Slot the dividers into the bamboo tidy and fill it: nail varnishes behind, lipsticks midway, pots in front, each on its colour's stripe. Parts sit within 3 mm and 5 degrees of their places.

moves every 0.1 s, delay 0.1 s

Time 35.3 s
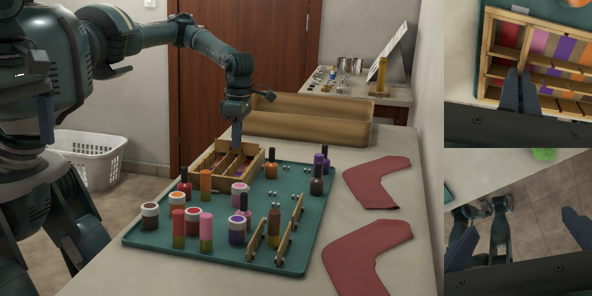C519 R428562425500600501454501411110e363531394 L510612577497600499469498405003e470543638

L500506500
L500506500
L500506500
L500506500
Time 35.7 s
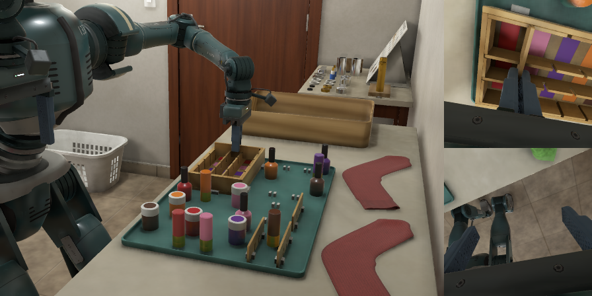C519 R428562425500600501454501411110e363531394 L510615577497600499469498405003e471543638

L500506500
L500506500
L500506500
L500505500
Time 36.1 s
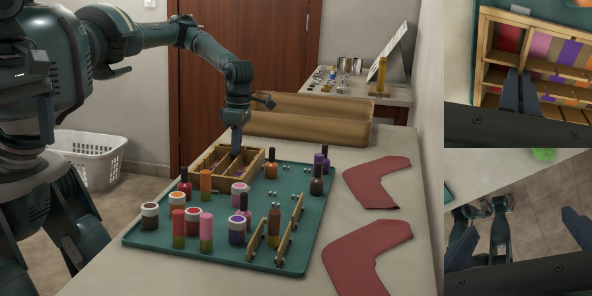C519 R428562425500600501454501411110e363531394 L510617577497600499469498405003e471543638

L500503500
hold
hold
L500500500500500500510
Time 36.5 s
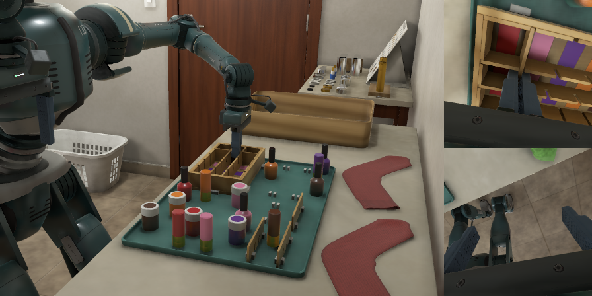C519 R428562425500600501454501411110e363531394 L510618577497600499469498405003e472543637

hold
hold
hold
hold
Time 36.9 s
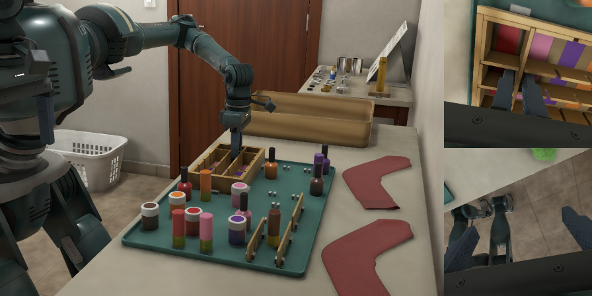C519 R428562425500600501454501411110e363531394 L510618577497600499469498405013e472543637

hold
hold
hold
hold
hold
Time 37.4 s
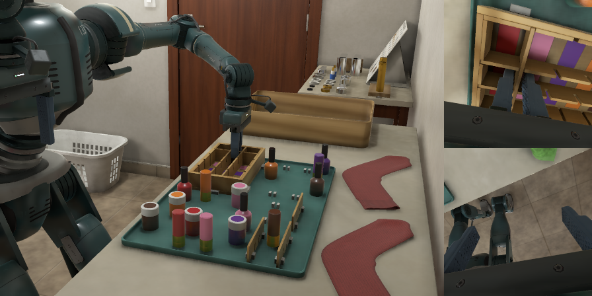C519 R428562425500600501454501411110e363531394 L510618576497600499469498405013e472543637

hold
hold
L500493500
L500485500
L501479498500501500500
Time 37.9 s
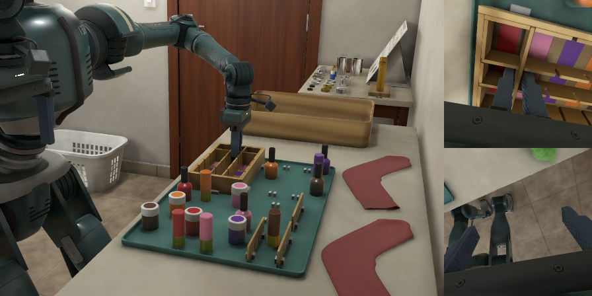C519 R428562425500600501454501411110e363531394 L510616577497600499469499405013e471543638

L502478494500504500503
L506483485500509500500
L510488476500514500500
L513492470500517500500
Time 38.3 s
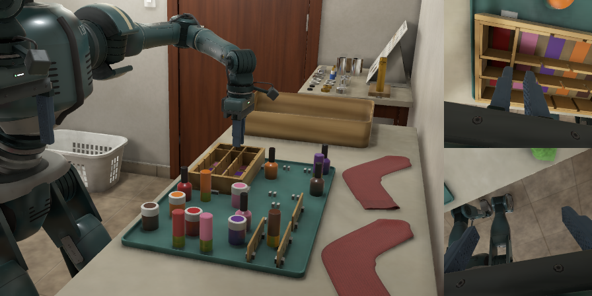C519 R428562425500600501454501411110e363531394 L513608571497600499458498409016e475544635

L513495468500518500500e529502478
L513497468500519500500
L513498468500519499500
L513499468499519500500
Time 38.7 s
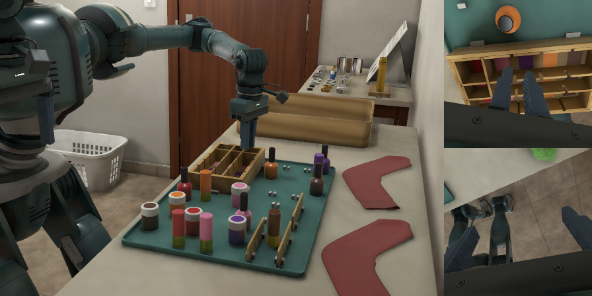C519 R428562425500600501454501411110e363530394 L517606559497600500438498422016e484544628

L513499467499519500500
L513500467500519499500
L513501468500519499500
L513501468500520499500
